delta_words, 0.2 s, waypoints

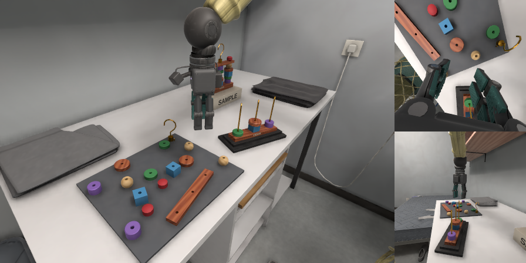R 17 280 535, 1 100 0, -12 0 99, 52. Camera 1204, 1 52 86, 100 -1 0

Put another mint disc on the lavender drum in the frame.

R left 46 down 17 near 29 cw 8
